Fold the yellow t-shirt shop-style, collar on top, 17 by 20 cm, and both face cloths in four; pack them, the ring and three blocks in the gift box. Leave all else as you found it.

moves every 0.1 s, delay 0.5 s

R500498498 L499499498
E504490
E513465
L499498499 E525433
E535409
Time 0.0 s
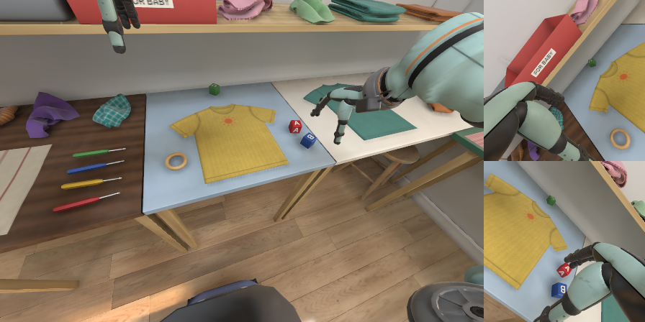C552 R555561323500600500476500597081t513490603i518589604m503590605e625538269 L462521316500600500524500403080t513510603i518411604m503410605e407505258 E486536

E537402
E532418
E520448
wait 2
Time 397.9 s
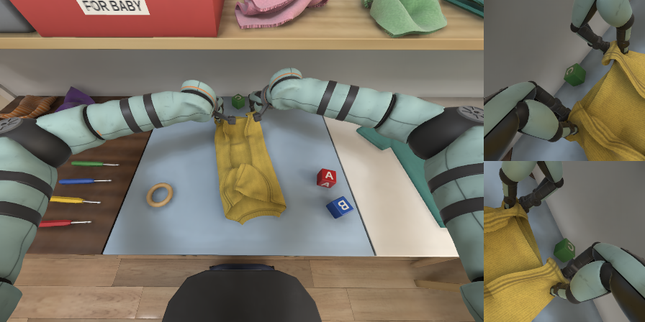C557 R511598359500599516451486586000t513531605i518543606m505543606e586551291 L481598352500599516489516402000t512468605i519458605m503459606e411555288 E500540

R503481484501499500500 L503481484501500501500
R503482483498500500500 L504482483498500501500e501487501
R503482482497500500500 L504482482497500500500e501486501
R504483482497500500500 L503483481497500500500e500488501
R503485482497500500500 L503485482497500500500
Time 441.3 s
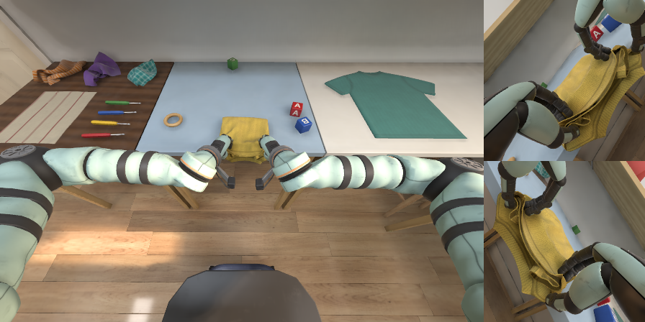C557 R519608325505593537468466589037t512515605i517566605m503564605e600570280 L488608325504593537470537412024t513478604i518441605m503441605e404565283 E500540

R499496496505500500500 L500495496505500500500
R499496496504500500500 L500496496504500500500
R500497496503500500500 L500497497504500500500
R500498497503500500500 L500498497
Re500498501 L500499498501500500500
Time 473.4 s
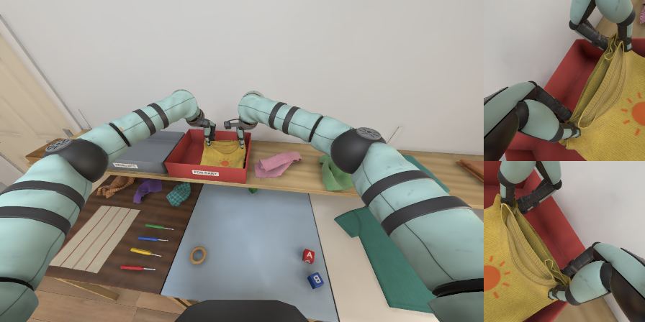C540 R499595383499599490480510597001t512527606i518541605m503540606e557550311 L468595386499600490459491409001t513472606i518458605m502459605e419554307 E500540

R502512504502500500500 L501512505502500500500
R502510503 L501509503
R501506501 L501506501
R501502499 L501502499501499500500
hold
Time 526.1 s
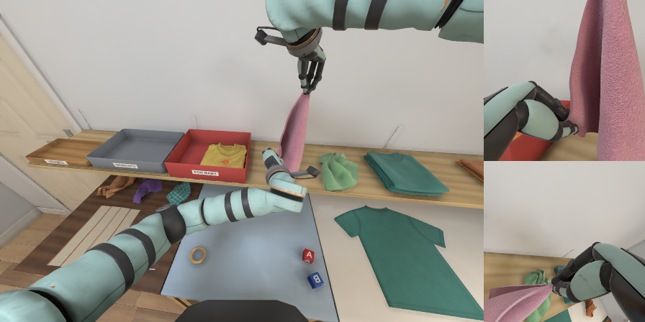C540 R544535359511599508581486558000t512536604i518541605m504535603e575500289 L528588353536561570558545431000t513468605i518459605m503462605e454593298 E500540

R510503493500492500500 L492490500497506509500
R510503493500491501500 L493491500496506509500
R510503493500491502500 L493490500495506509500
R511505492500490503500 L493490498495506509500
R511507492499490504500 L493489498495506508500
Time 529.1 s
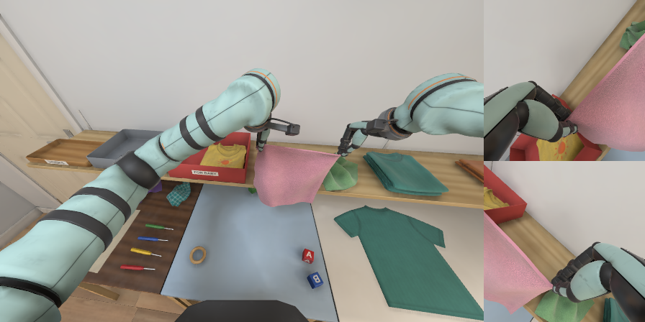C540 R568568335483598502502498600000t512536604i518541605m504535603e627528257 L514568341500600505476505403000t513467604i518459605m504462605e443563310 E500540

hold
hold
R498498499
hold
hold
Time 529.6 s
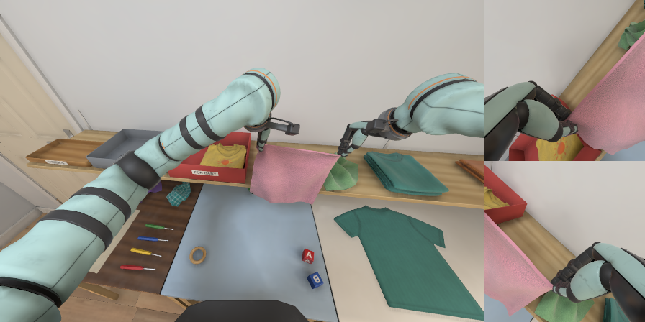C540 R568568335483598502502498600000t512536604i518541605m504535603e627528257 L514568341501600504476504403000t513467604i518459605m504462605e443563310 E500540

hold
hold
hold
hold
hold
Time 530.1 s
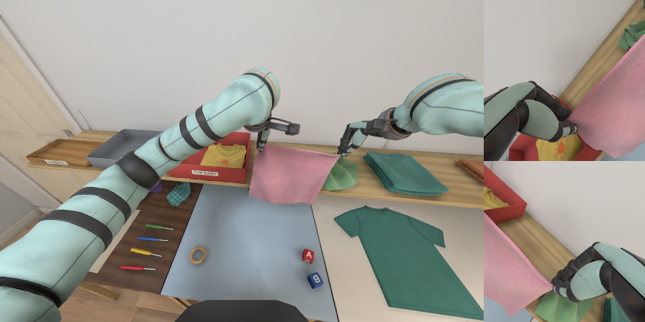C540 R568568335483598502502498600000t512536604i518541605m504535603e627528257 L514568341501600504476504403000t513467604i518459605m504462605e443563310 E500540

hold
hold
hold
hold
hold
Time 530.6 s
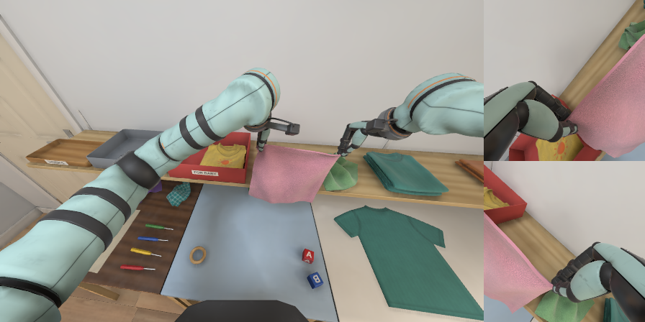C540 R568568335483598502502498600000t512536604i518541605m504535603e627528257 L514568341501600505476505403000t513467604i518459605m504462605e443563310 E500540

hold
hold
hold
hold
hold
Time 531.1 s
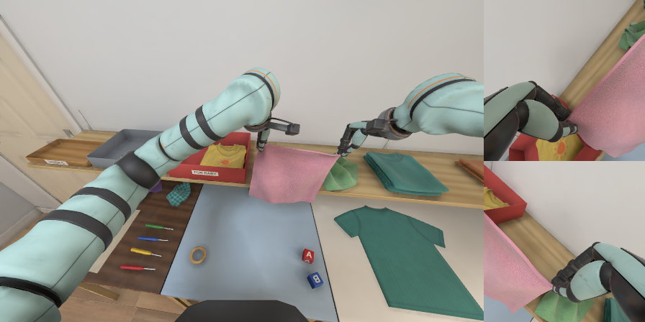C540 R568568335483598502502498600000t512536604i518541605m504535603e627528257 L514568341501600505476505403000t513467604i518459605m504462605e443563310 E500540

hold
hold
hold
hold
hold
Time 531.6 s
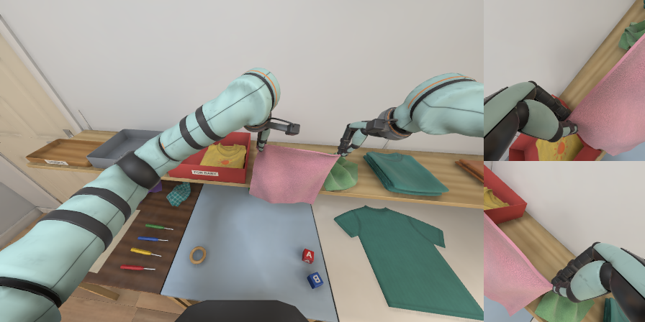C540 R568568335483598502502498600000t512536604i518541605m504535603e627528257 L514568341501600505476505403000t513467604i518459605m504462605e443563310 E500540

hold
hold
hold
hold
hold
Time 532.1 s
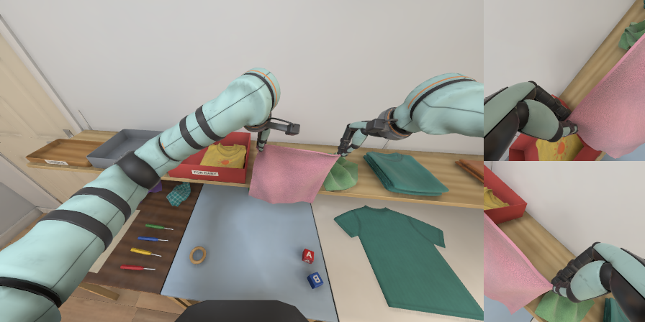C540 R568568335483598502502498600000t512536604i518541605m504535603e627528257 L514568341501600505476505403000t513467604i518459605m504462605e443563310 E500540

R499498500501500500500 L499501500
R500498503502500500500 L500504503501501500500
R501497506503500499500 L502507506501502500500
R502497509503500499500 L503508509500503500500
R502498512 L501506511
R501499514 L500504514499501500500
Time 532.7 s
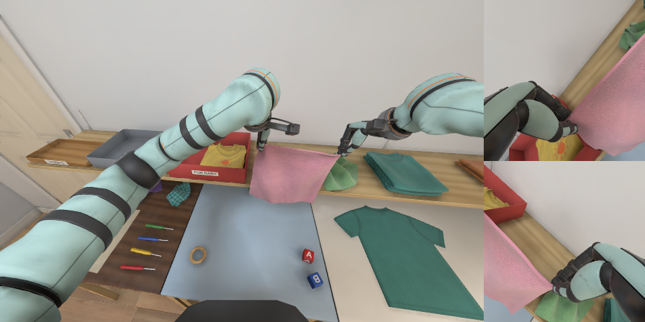C540 R568568335483598502502498600000t512536604i518541605m504535603e627528257 L514568341501600505476505403000t513467604i518459605m504462605e443563310 E500540

R500501515499500500500 L501503516
R500502516498499500500 L501502516499500500500
R501502517 L501501516498500500500m501510494
R501502517499500500500 L501501517498500500500e505493501
R501503516498500500500 L500502516498500500500e502489502
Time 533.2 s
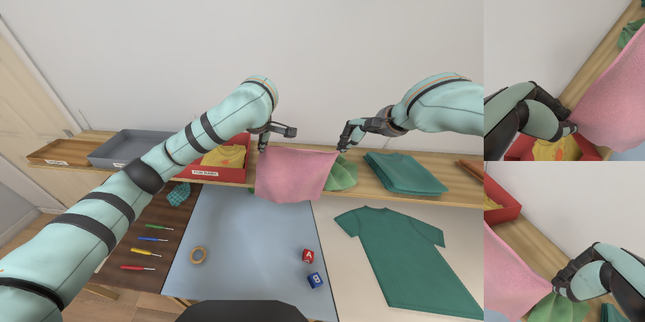C540 R570568341483598506503495600000t512536604i518541605m504535603e626528260 L515572347500600504473504404000t513467604i518459605m504462605e445567309 E500540

R500504516498500500500 L500503516e503492501
R500504516498500500500 L500503516499500500500
R500505516498499500500 L500504516498500500500
R501506515499499500500 L501506515498500500500
R501507515499500500500 L501507515498500500500
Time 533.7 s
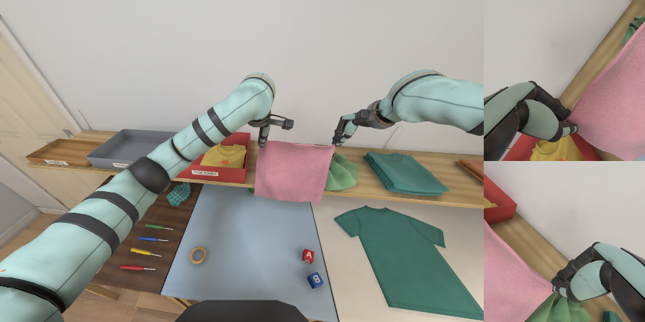C540 R571570351483598502502498600000t512536604i518541605m504535603e623530268 L516574356500600500472500404000t513467604i518459605m503462605e448564309 E500540

R501507514498500500500 L500507514498500500500
R500508513498500500500 L500508513499500500500
R500509512499500500500 L500509512499500500500
R500509511499500500500 L500510511
R500510511499499500500 L500510510499500499500
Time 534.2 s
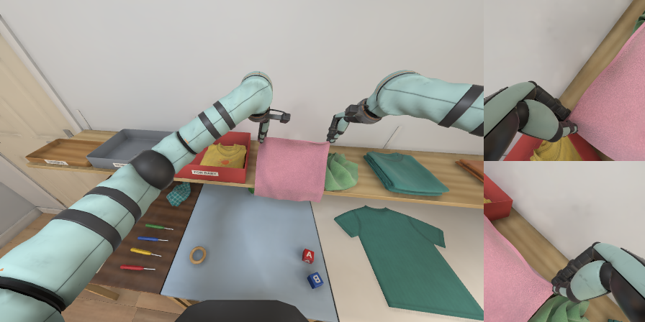C540 R572573360482598498501503600000t512536604i518541605m504535603e620533276 L517578366499600495472495404000t513467604i518459605m503462605e453561309 E500540

R500512510 L500511509
R500512509499500500500 L499512509499500500500
R500511507 L499512507
R499509505 L499509505
R499505503500500500500 L499505502500500500500
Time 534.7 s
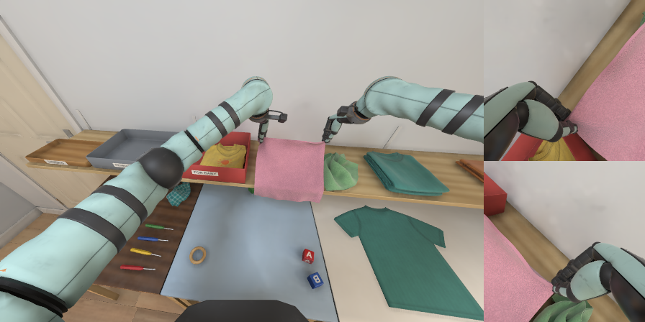C540 R572579367482598494501506600000t512536604i518541605m504535603e616535281 L518583373499600492472492404000t513467604i518459605m503462605e457560308 E500540

R499501500 L499501499
R499499499
hold
hold
hold
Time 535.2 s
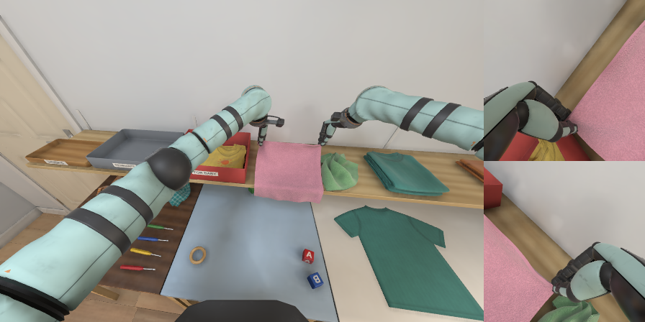C540 R573586372482598492500508600000t512536604i518541605m504535603e614540285 L519590378499599490472490404000t513467604i518459605m503462605e462559307 E500540

hold
hold
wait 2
R499497499 L497498499
R499496500 L497497500
R499495502501500499500 L497495501
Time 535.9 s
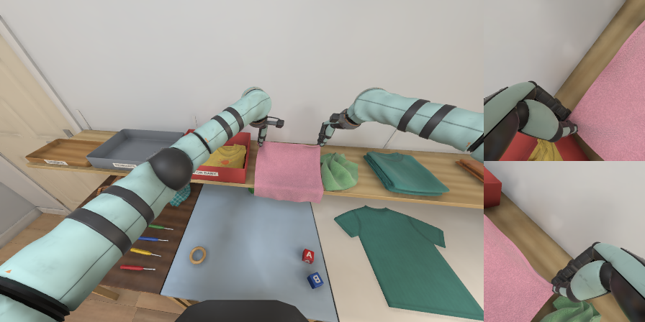C540 R573587373481598492500508600000t512536604i518541605m504535603e614540286 L519591378499599490472490404000t513467604i518459605m503462605e462559307 E500540

R500494503 L497494502501499500500
R500494503501500500500 L497494503502499500500
R500494503501500500500 L496494503
R500494503 L496494503501500499500
R500494503501500499500 L497494502
R501495502502501499500 L496496501501500500500
R501496500 L497497500
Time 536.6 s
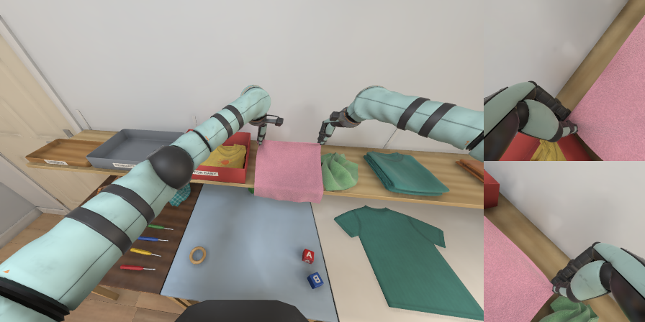C540 R574585374482598493500508600000t512536604i518541605m504535603e613540286 L518589380499600491473491404000t513467604i518459605m503462605e463557307 E500540

R500497499 L497497499501500500500
hold
hold
hold
hold
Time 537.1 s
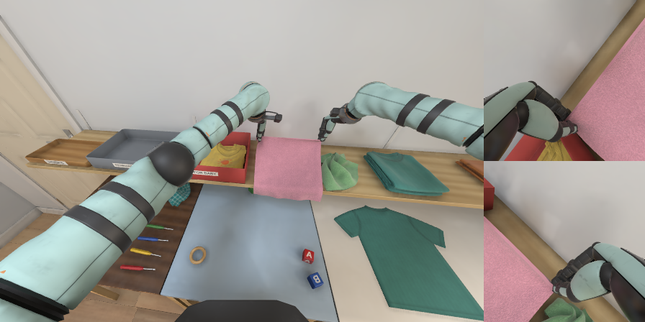C540 R574583376482598495501506600000t512536604i518541605m504535603e612539287 L517588382499600492473492404000t513467604i518459605m503462605e464555307 E500540

hold
hold
hold
hold
R500497498 L497498498
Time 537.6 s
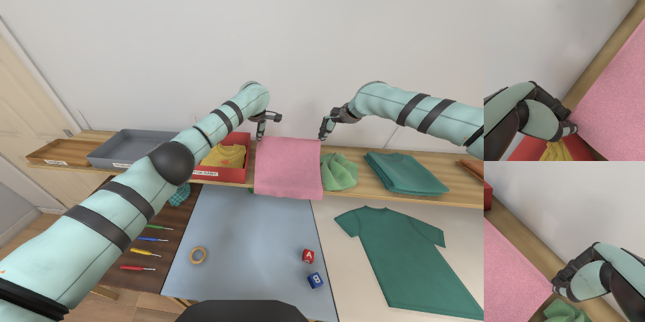C540 R574583377482598495501505600000t512536604i518541605m504535603e612539287 L517587383499600493473493404000t513467604i518459605m503462605e464555307 E500540

R499495499 L497496499501500500500
R499494499501500500500 L498494499
R499493499502500500500 L498493498501500500500
R498492499 L498493498502500499500
R498492499501500500500 L497493498
R498493499501500500500 L497494498501501500500
R498494498 L498495498
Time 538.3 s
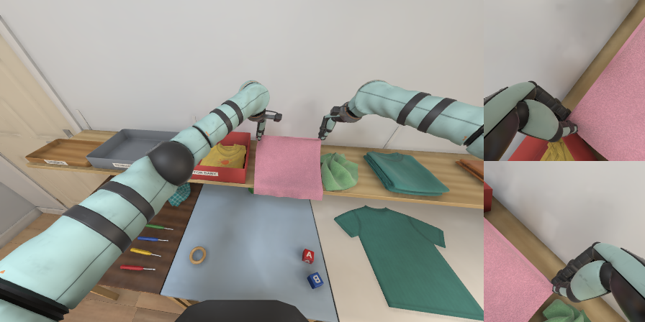C540 R574582377482598495501505600000t512536604i518541605m504535603e612539287 L517586383499600494473494404000t513467604i518459605m503462605e464555307 E500540

R499496498501500499500 L498496498501500500500
hold
hold
L498499498
hold
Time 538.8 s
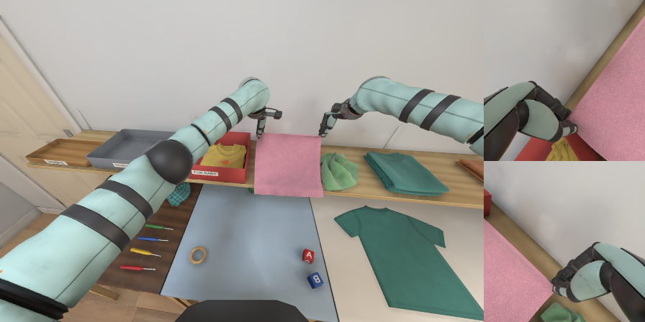C540 R574579377482598498501503600000t512536604i518541605m504535603e612538287 L517584383500600496472496404000t513467604i518459605m503462605e463554307 E500540

R499499499
R498501499 L498500496500499500500
R498503499501500499500 L497503494501498500500
R497505499502499499500 L496506492501498499500
R497506499502499498500 L496507491501497499500
R497507499502499498500 L497508489502496500500
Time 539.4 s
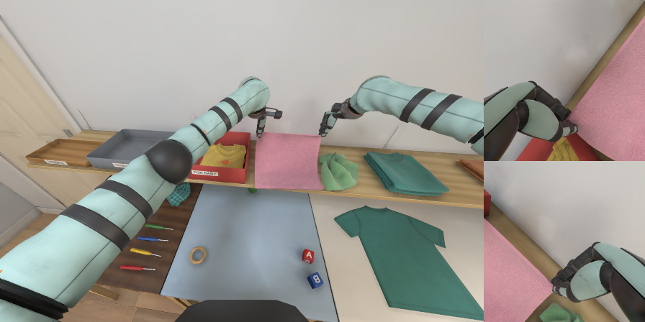C540 R574579377483598498501502600000t512536604i518541605m504535603e612538287 L517584383499600497472497404000t513467604i518459605m503462605e463554307 E500540

R498507498503500498500 L497507487503496500500
R499506493504500498500 L497505485504498499500
R499504488506500499500 L498504483505499499500
R499503485507501499500 L498503483506500499500
R499504483506501499500 L499503484506500499500
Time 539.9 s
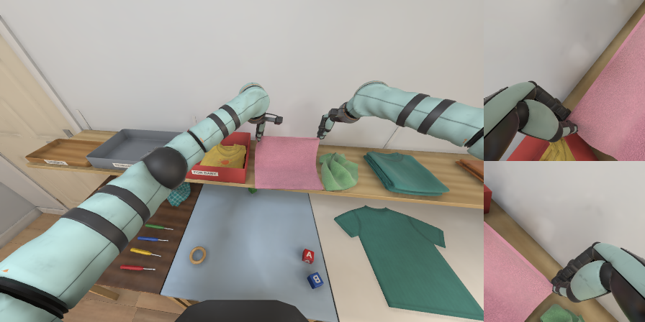C540 R573582377485599500500500600000t512536604i518541605m504535603e612539287 L517587380500600499477499403000t513467604i518459605m503462605e459559308 E500540

R499505484507501499500e509499487 L498504486507500499500e488511499
R499507485507501499500 L498506487507500499500
R499507486507501499500 L498507488507500499500
R499508487507501500500 L499508488507500499500
R499509487507501499500 L499508488507500499500
